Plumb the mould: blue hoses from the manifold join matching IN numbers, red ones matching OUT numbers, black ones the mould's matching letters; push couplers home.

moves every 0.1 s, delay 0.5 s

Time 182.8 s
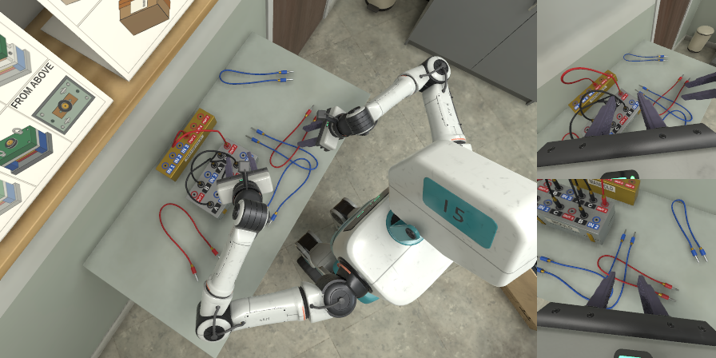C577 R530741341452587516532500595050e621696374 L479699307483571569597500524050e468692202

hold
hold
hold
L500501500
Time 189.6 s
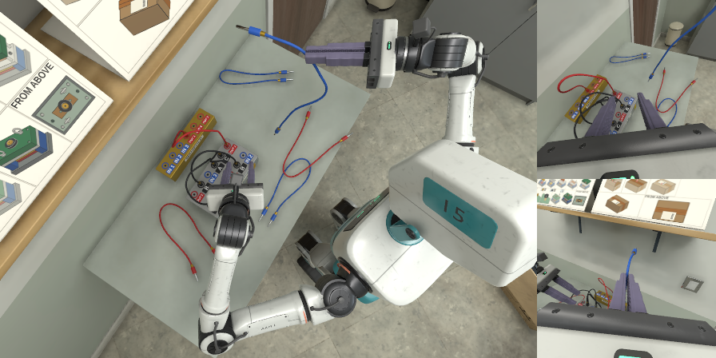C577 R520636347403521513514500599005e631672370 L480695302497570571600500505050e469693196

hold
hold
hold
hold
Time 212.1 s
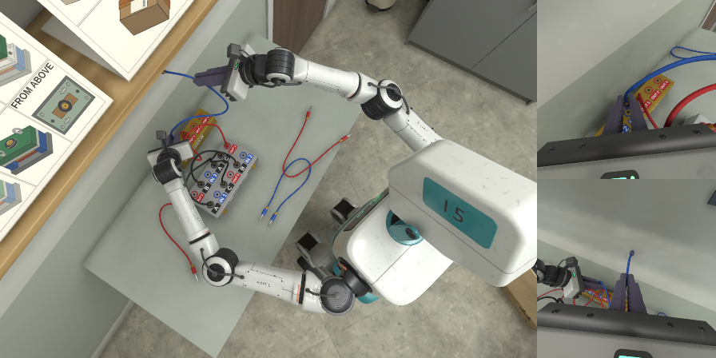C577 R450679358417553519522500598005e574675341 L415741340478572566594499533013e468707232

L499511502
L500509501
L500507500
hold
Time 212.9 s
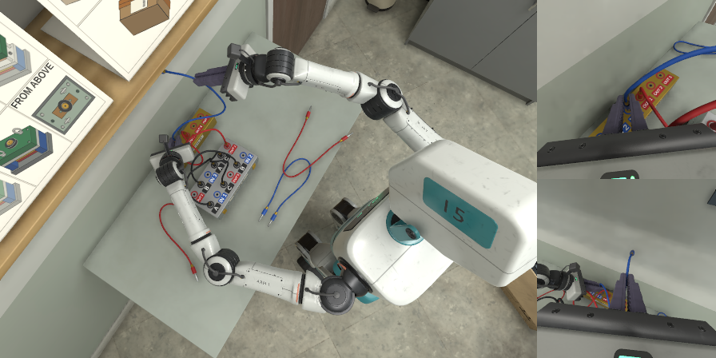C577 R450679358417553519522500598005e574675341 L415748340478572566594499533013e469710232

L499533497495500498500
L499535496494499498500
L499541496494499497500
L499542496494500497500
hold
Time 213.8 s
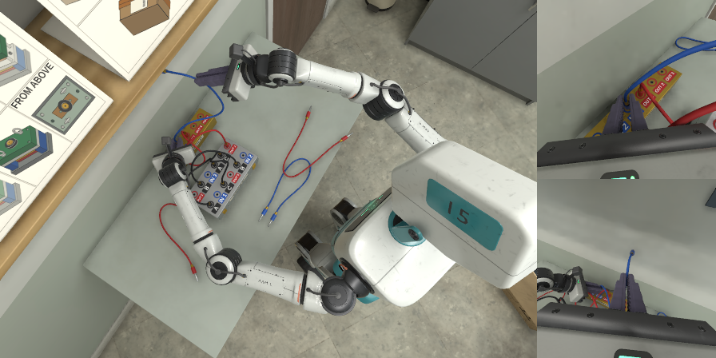C577 R451678357417552519522500598005e574675342 L415753340478572566594499533013e469712233

hold
hold
hold
hold
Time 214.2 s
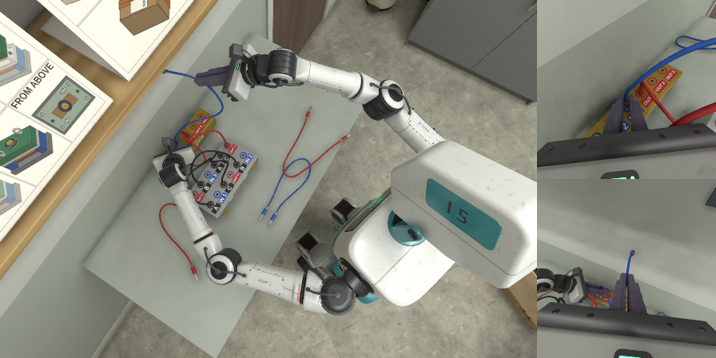C577 R451679358417552519522500598005e574675342 L415754340478572566594499533013e469712232

L500497500500500500512
R501500500
hold
hold
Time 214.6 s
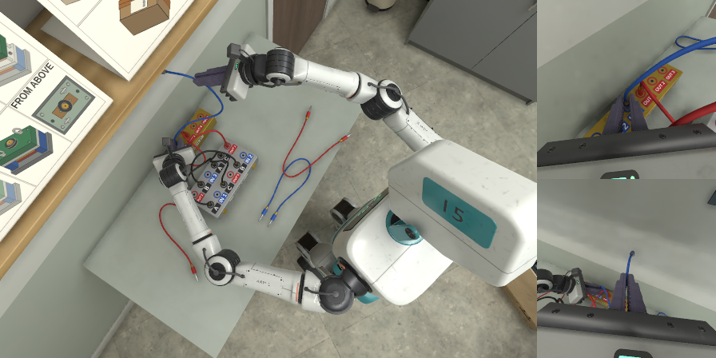C577 R450679358417553519522500598005e574675341 L415754340478572566594499533013e469712232

hold
L501502499500500500500
L501501499
L501497496
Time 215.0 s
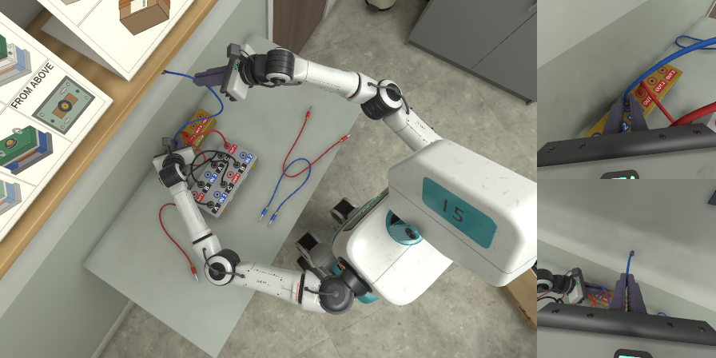C577 R450679358417553519522500598005e574675341 L415754340478572566594499533013e469712232

L502490491
L505481486
L506473481
L507465478
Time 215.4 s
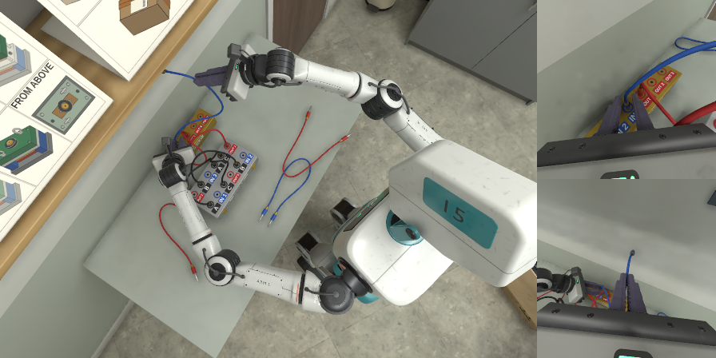C577 R450679358417553519522500598005e574675342 L415753340478571567594499533025e469712232

L508458477
L508453478
L506450481500500500523
L505448485
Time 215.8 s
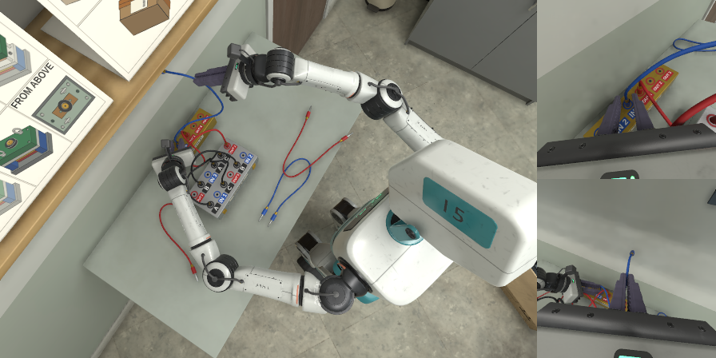C577 R450679358417553519522500598005e574675342 L416748337477571567594499533025e468711227

L504448489
L502451494499501501500
L501456500499503503500
L500465505500505506500
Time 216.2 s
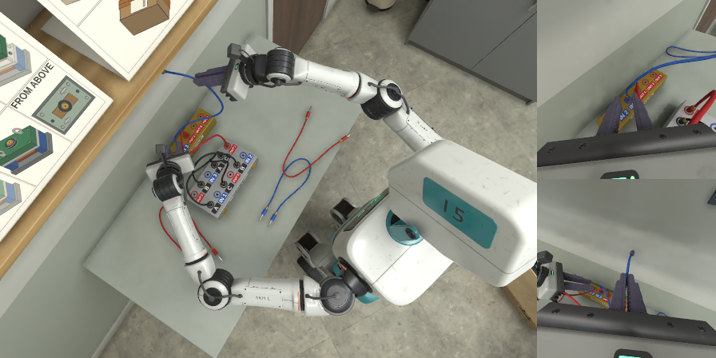C577 R450679358417553519522500598005e574675342 L419730327477571567594499533025e466704217

L498476509500506510500
L496486512500508514500
L497491515501510515500
L497493515501510516500
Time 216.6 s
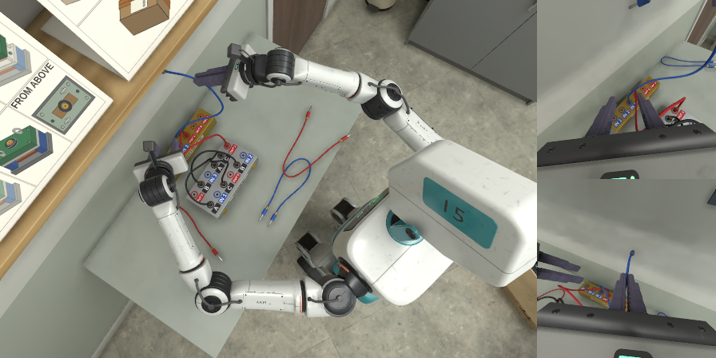C577 R450679358417553519522500598005e574675342 L421708322477571566595500533048e467695218

L498493515501510516500
L498493515501510516500
L497493515500510516500
L498493515500510516500
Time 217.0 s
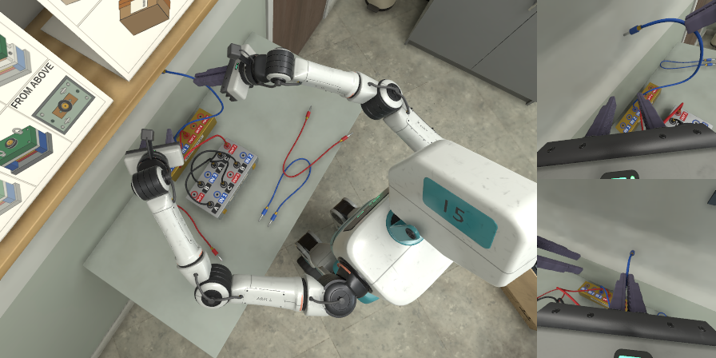C577 R450679358417553519522500598005e574675342 L420696325474568569596514523048e467690222

L498493514501510516500
L498493514501510516500
L498493514500511516500
L499493515500511516500
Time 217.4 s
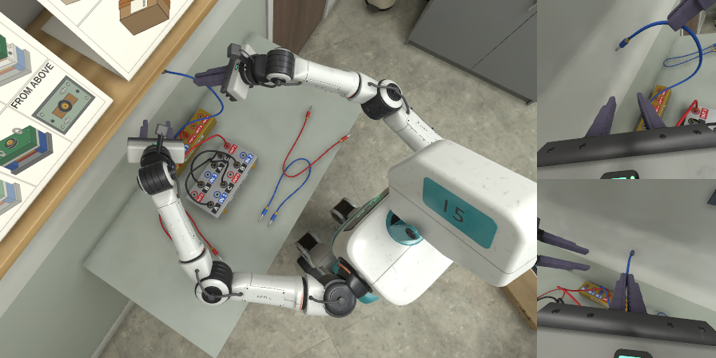C577 R450679358417553519522500598005e574675342 L419693332469560574592537508048e467691224

L499493515501510516500
L498493514501510516500
L499493514501510516500
L499493515500510515500
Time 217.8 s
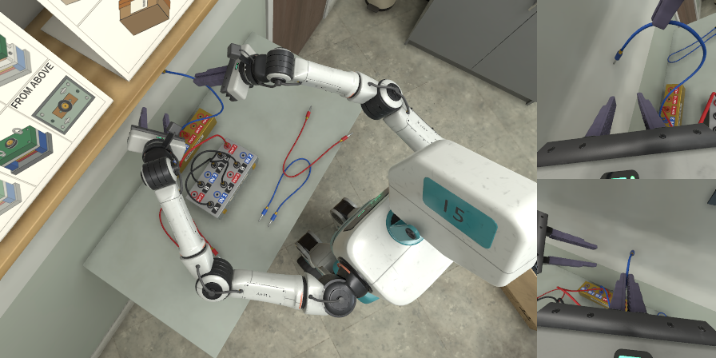C577 R450679358417553519522500598005e574675342 L418690338467552579581559495048e467692226

L499493514500510515500
L499494513501509514500
L499496510501507511500
L500497507500505508500
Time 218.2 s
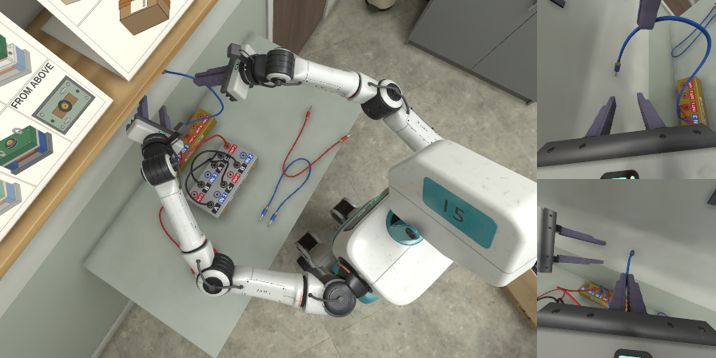C577 R450679358417553519522500598005e574675342 L417687345468544584562576483048e468693229

L501497504500503505500
L500498501
hold
hold
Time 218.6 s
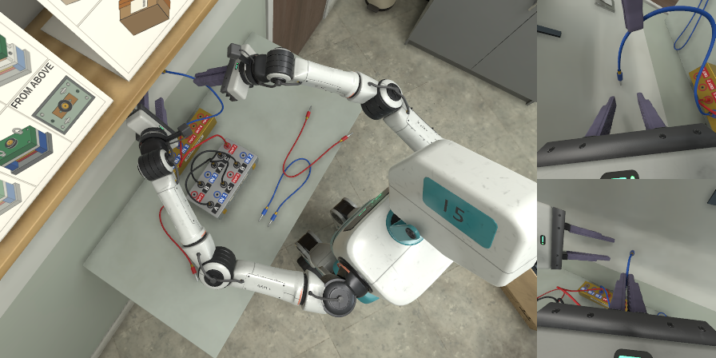C577 R450679358417553519522500598005e574675342 L417684351472537588540588476048e468694233

L503499505498498500488
L506498510496497501500
L510497517495497503500
L511498522495496503500
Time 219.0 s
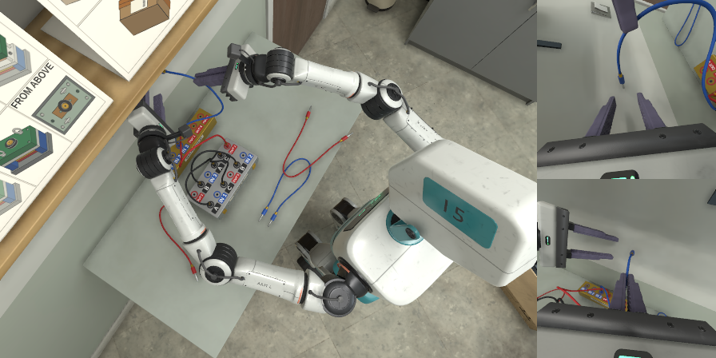C577 R450679358417553519522500598005e574675342 L417683353474535590532591474048e469694235

L511501524496497502500
L510502522
L507503516
L504502509
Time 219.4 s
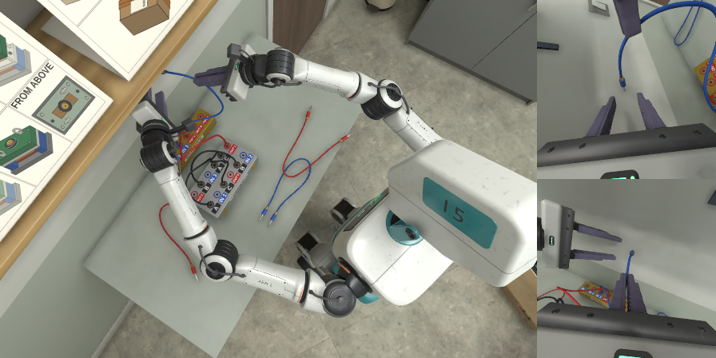C577 R450679358417553519522500598005e574675342 L419682356471538588531590471048e470692237

L502500504
L501500501
hold
L500500500500500500464
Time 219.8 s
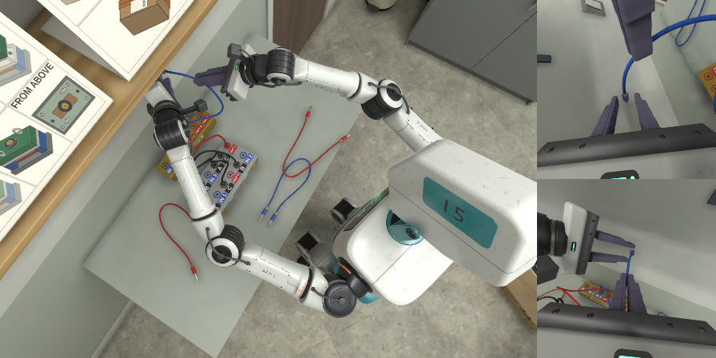C577 R450679358417553519522500598005e574675342 L423683366467541585530590468036e474688246

hold
hold
hold
hold
hold
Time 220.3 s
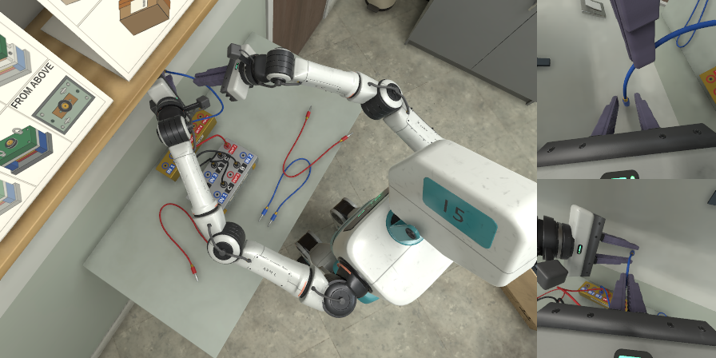C577 R450679358417553519522500598005e574675342 L424683367467541585530590468036e474687248

hold
hold
R500500500500500499517
hold
hold
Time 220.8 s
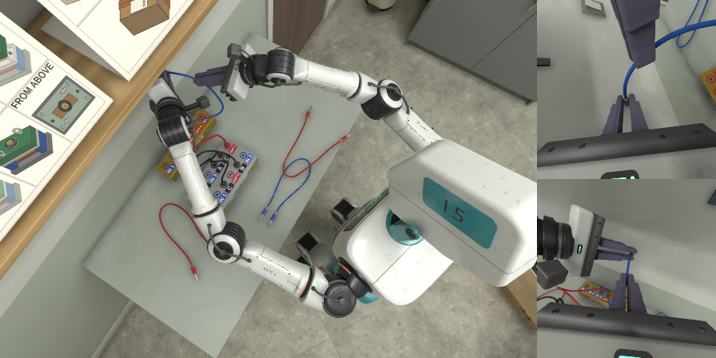C577 R450679358417553519522500598005e574675342 L424683367467541585530590468013e474687249

hold
hold
hold
hold
hold
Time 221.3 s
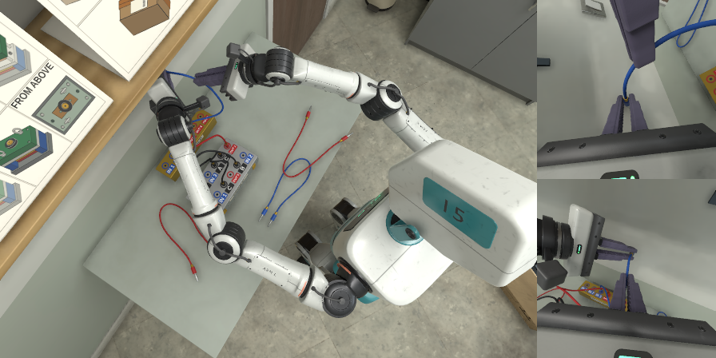C577 R450679358418553519522500598005e574674341 L424683368467541585530590468013e474687249

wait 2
R502499499
R505497499
R511493498
R519489496
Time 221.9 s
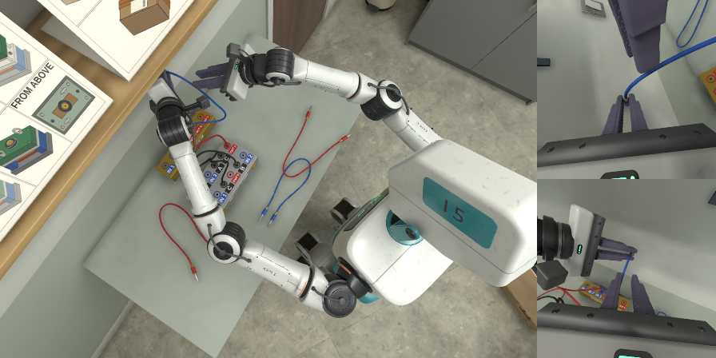C577 R450679358418553519522500598022e574674341 L424683367467541585530590468013e474687249

R526487494499500498500
R530486493499500497500
R528487493499500497500
R521491495499500497500
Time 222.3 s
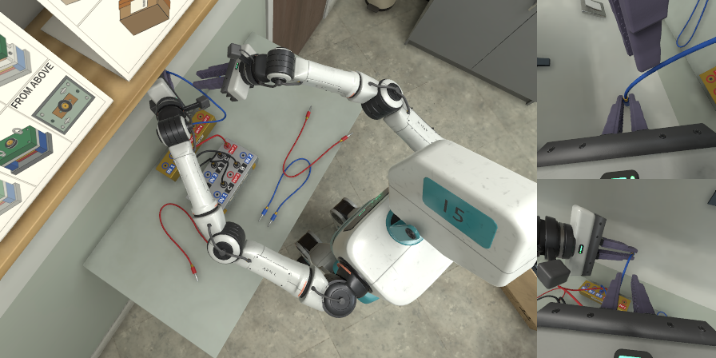C577 R451679357417553519522500598022e575674342 L424683367467541585530590468013e474687248

R511495497
R504499498
hold
hold
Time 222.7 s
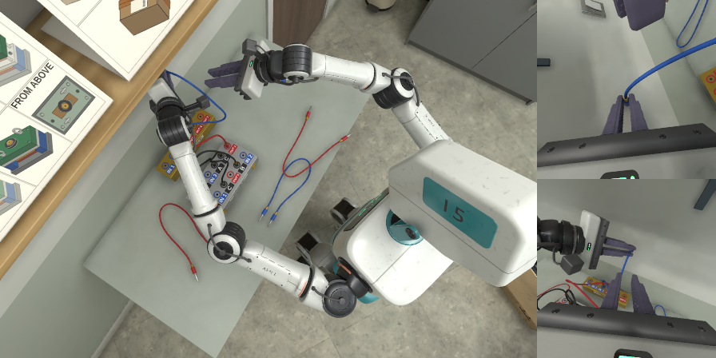C577 R461673355419555519522500597022e582671349 L424683368467541585530590468013e474687248

hold
R502504503500500499528 L501500498501498499500
R505510507 L502500495501497497500
R510518514500499500500 L502501489502494494500
